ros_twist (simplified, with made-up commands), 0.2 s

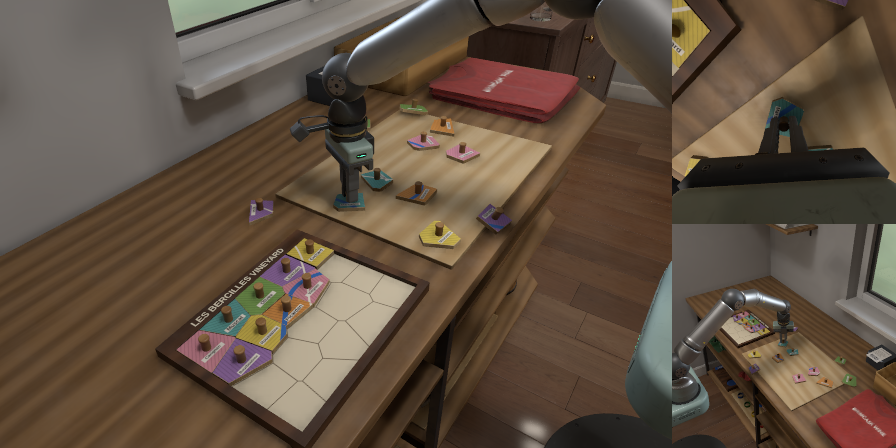R 658 87 36, 0 0 -100, 87 -50 0, 13. Camera 175 722 555, 51 -62 -60, -79 -61 -4

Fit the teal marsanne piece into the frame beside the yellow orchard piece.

twist: {linear: {x: 0.000, y: 0.002, z: 0.057}, angular: {x: 0.00, y: 0.00, z: 0.04}}
gripper: {position: 0.000}
